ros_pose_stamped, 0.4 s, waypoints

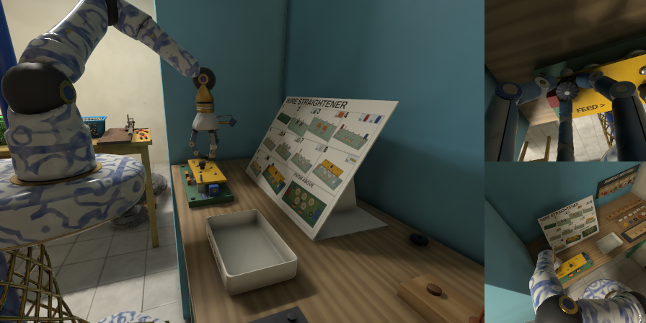R 424 194 65, 1 0 -100, -74 -67 -1, 28, tips 0 -20 146, 21 12 147, -19 12 146. Base. Camera 285 -586 280, 31 90 -29, 95 -32 1
pose: {position: {x: 0.4239, y: 0.1941, z: 0.0650}, orientation: {x: -0.914, y: 0.405, z: -0.003, w: 0.002}}
gripper: {position: 0.0284}
thumb: {thumb_x: 0.0000, thumb_y: -0.0200, thumb_z: 0.1465}
index: {index_x: 0.0211, index_y: 0.0118, index_z: 0.1468}
middle: {middle_x: -0.0190, middle_y: 0.0120, middle_z: 0.1461}
base: {forward: 0.0000, left: 0.0000, turn_left: 0.000}

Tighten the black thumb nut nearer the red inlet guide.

pose: {position: {x: 0.4235, y: 0.1939, z: 0.0647}, orientation: {x: -0.915, y: 0.404, z: -0.002, w: 0.002}}
gripper: {position: 0.0349}
thumb: {thumb_x: 0.0000, thumb_y: -0.0230, thumb_z: 0.1465}
index: {index_x: 0.0245, index_y: 0.0151, index_z: 0.1467}
middle: {middle_x: -0.0205, middle_y: 0.0133, middle_z: 0.1461}
base: {forward: 0.0000, left: 0.0001, turn_left: 0.000}
